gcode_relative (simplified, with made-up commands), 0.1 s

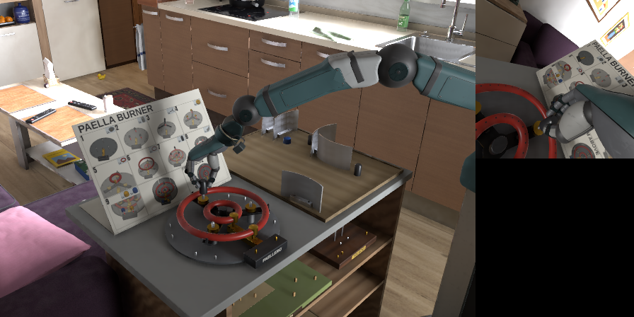R 536 -602 111, 0 0 -100, 61 -80 0, 13, tips 15 33 124, 24 61 125, 6 62 125. Base. Camera 1235 236 751, -62 -63 -46, -72 70 1

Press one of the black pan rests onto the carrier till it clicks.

G91 G1 X0.0 Y-0.2 Z-2.7 A0.0 B0.0 C0.0 S0.0
